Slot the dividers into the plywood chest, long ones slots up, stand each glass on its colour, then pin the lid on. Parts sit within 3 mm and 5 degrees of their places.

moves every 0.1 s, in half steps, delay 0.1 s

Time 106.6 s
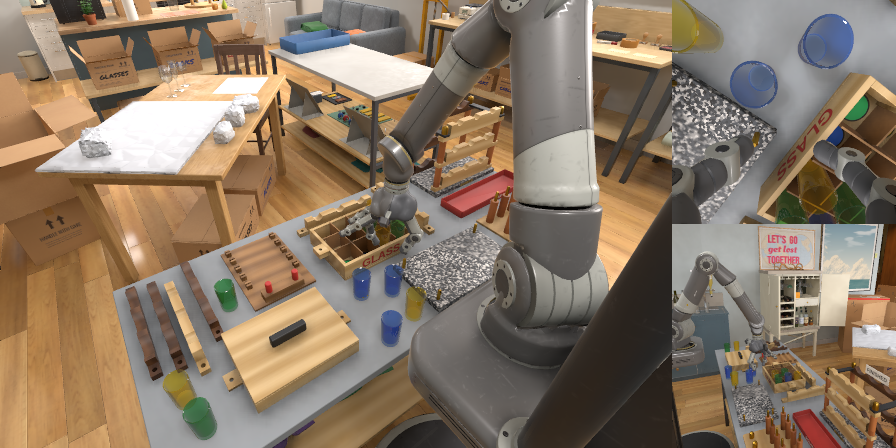C538 R530661438498600502411497545057t500459676i530625657m500539678r470625657e565512390

R504500445498514500500
R503500475498508500500
R501500494
hold
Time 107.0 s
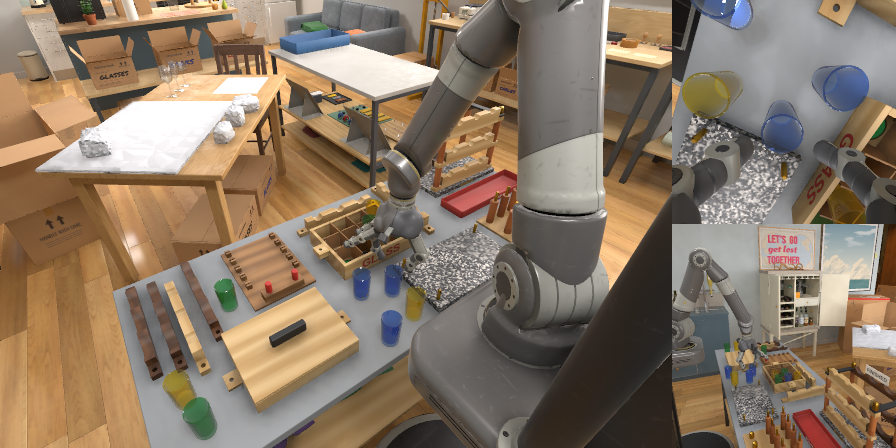C538 R531661425498600502417497556057t500459676i530625657m500539678r470625657e563508382

hold
R500522502500498500500
R500542502
R500548502
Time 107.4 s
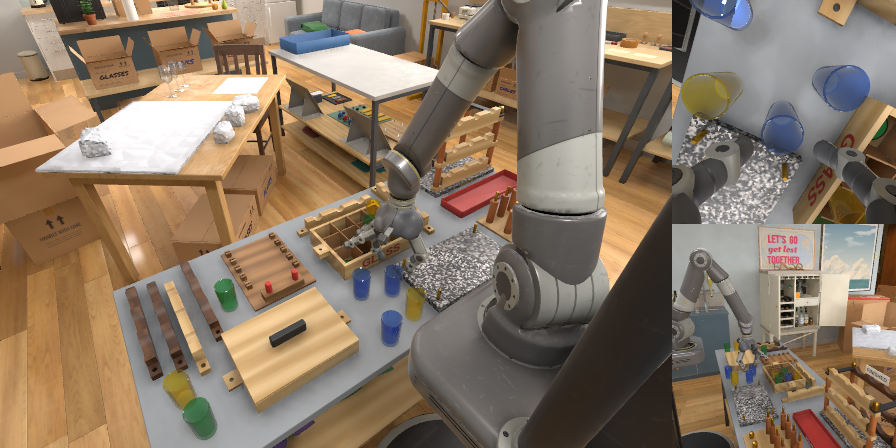C538 R531663425498600501417498556057t500459676i530625657m500539678r470625657e563509384

R500540500t500504500m500495500
R500524498t500505500
Rm500495500
R500500500t500505500m500495500
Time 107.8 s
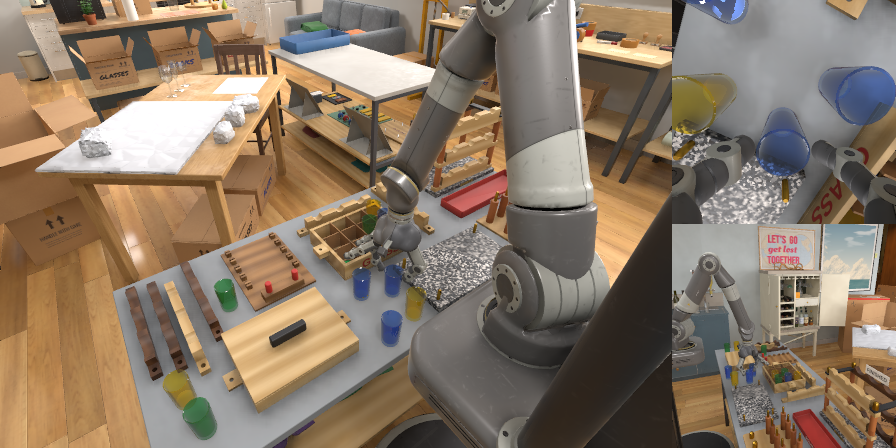C538 R531672425498600501417498556052t500461676i530625657m500536678r470625657e559513392

Rt500505500m500495500
Rt500500501m500499499
Rt500505499i500498501m500491497r500498501
Rt500510497i500495505m500482495r500495505
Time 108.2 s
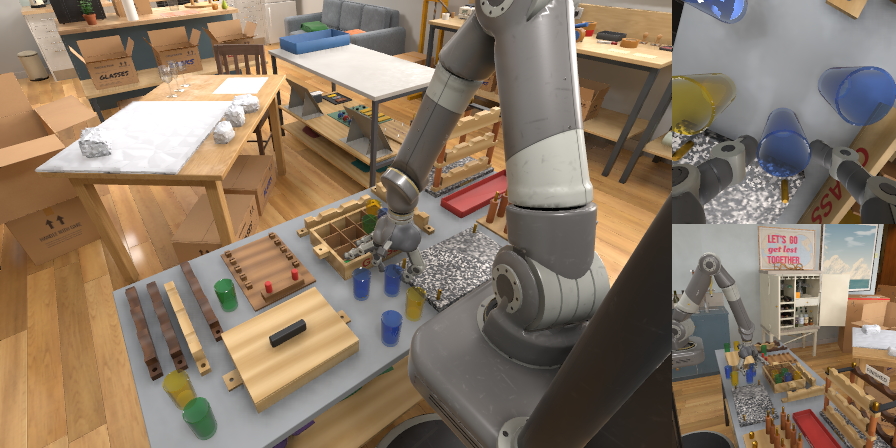C538 R531672425498600501417498555047t500464676i530625657m500533678r470625657e559513392

Rt500515495i500492506m500477493r500492506
R500496500t500514496i500492506m500479494r500492506
R500476500t500515496i500492506m500478494r500492506
R500450500i500492506r500492505
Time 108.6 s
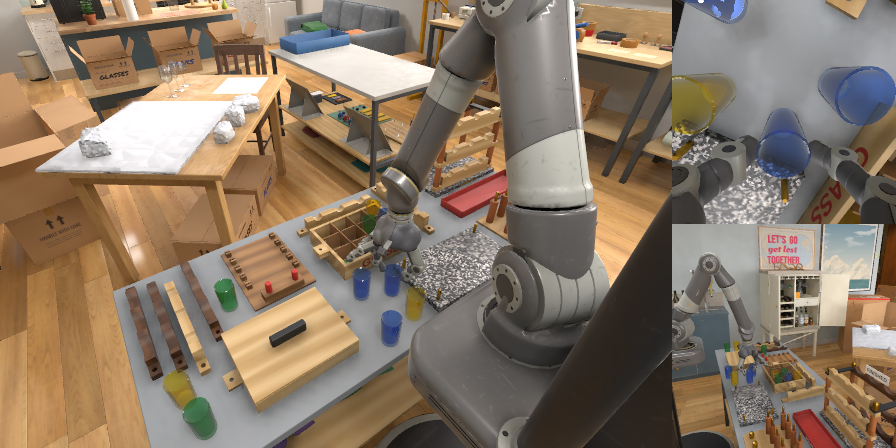C538 R531671425498600501417498555043t500465675i530616664m500531677r470616664e559513392

R500420500i500492505r500492505
R499402504498498500500i500492505r500492505
R489414524498492500500i500492505m500478493r500492505
R476442548498484500500i500492505r500492505
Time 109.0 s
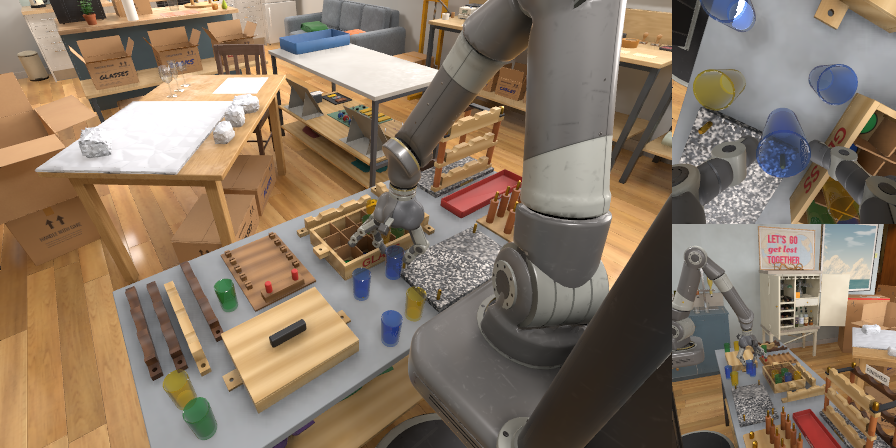C538 R530653426498600501416498554043t500465675i530607670m500531678r470607670e565506377

R462472578498474500500i500492505r500492504e506516546
R451492598500468500500i500493503r500491504
R448500606500466500500
R451504598500468502500
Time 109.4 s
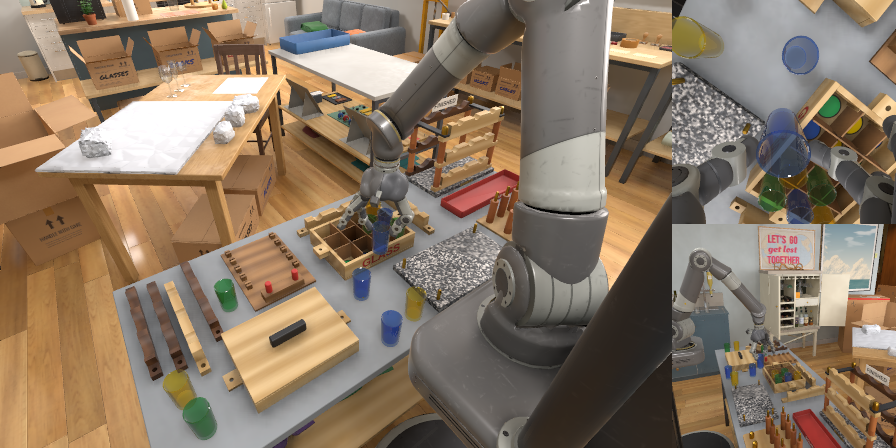C538 R521647444498600500407498536043t500465675i530597675m500531678r470597675e566509384

R466514571502476502500i500498501
R479522541502486500500
R490514518502494500500
hold
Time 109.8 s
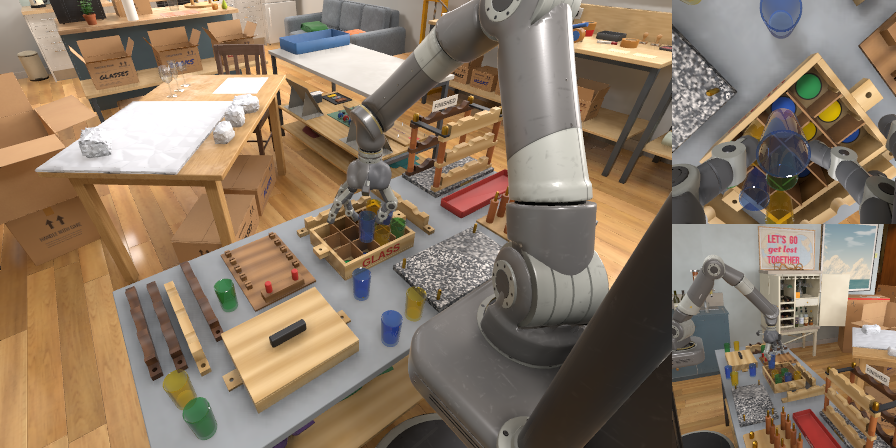C538 R514651458498600499402498520043t500465675i530595676m500531678r470595676e563517399

hold
hold
R500526498
R499552496502500502500
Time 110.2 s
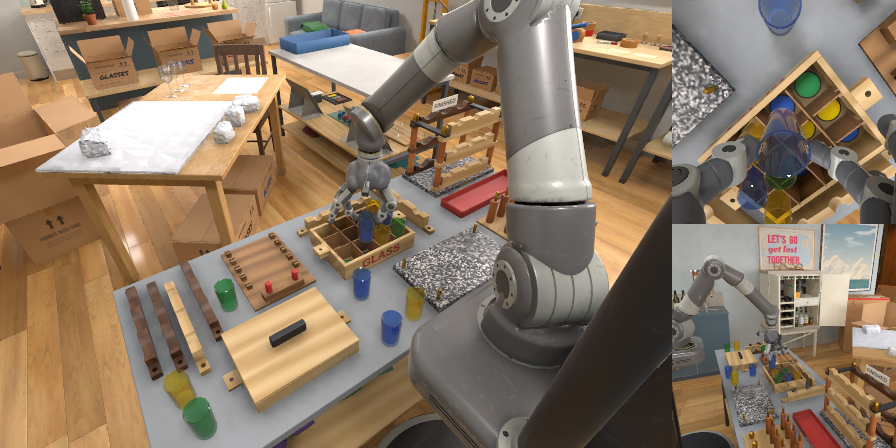C538 R514651458498600500402498520043t500465675i530595676m500531678r470595676e563517399

R498570498
R500574500
R500558500
R500532500t500511497m500483495
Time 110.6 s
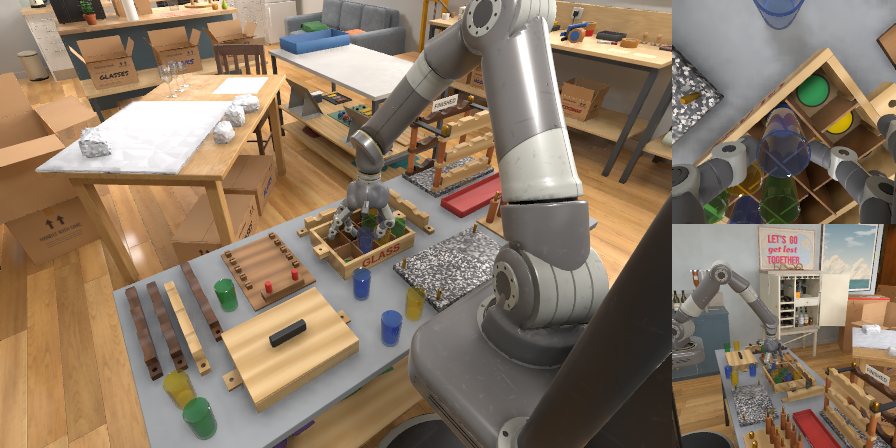C538 R514667458497600501402497520043t500465675i530595676m500531678r470595676e561523407

R500512498500500500500t500504499m500494499
R500506498t500499500m500501500
Rt500498500m500502500
Rt500497500m500503500
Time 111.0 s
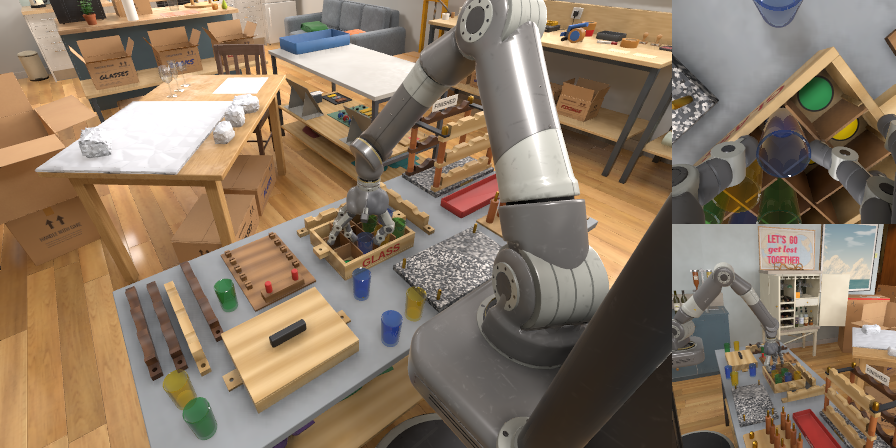C538 R514670457497600500402497520046t500464675i530595676m500533678r470595676e559526409

Rt500496500m500504500
Rt500494500i500515492m500505500r500514493
Rt500497500i500520489r500520489
Ri500520488r500517490
R502496500i500515489r500515490
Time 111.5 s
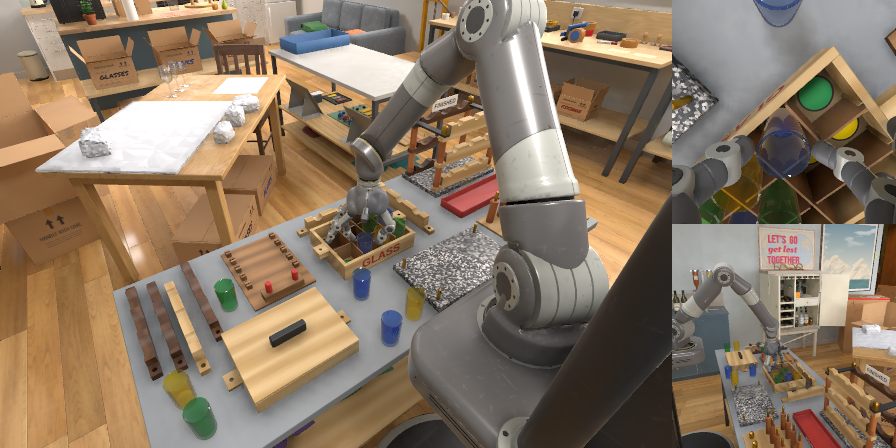C538 R514670457497600501402497520056t500459675i530606671m500538678r470605671e559526409

R500476500i500511491r500512491
R495456497i500508493
R485456482i500505496r500506495
R469470468
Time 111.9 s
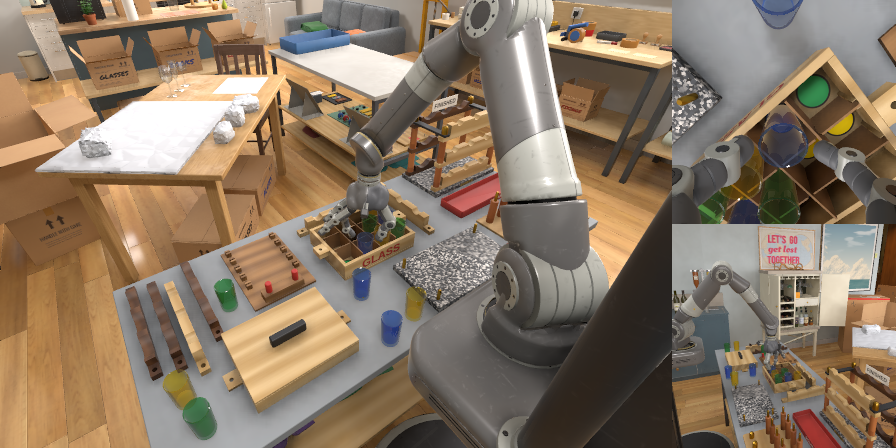C538 R514665457497600501402497520057t500459675i530622659m500539678r470621660e560523406

R446486447500502500500i500501499
R427496427
R417498415
R415500411e456494476
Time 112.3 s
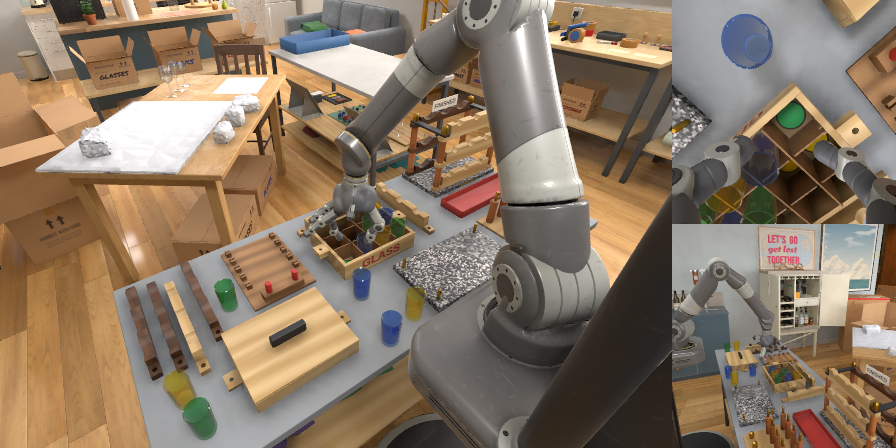C538 R503661446497600501402497521057t500459675i530624657m500539678r470625657e555519400

R415500411
R415500411
R415500411500502500500
R415500411
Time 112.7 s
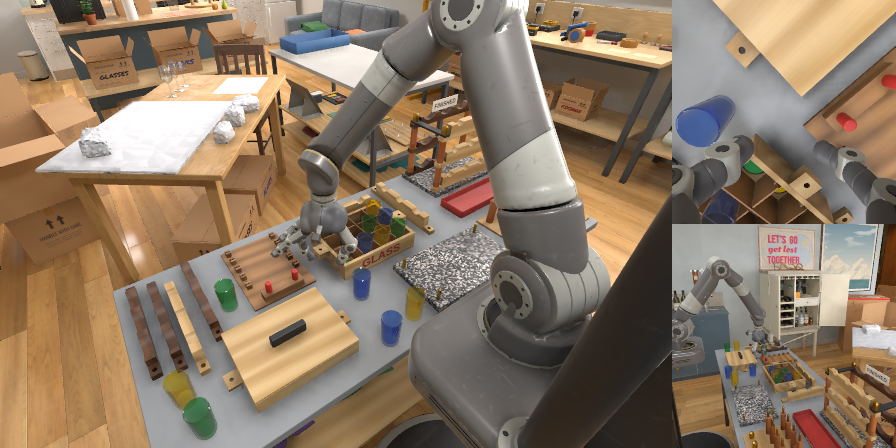C538 R484661426497600501402497521057t500459675i530624657m500539678r470625657e544518394

R415500413
R415500413498500500500
R413500411
R415502411
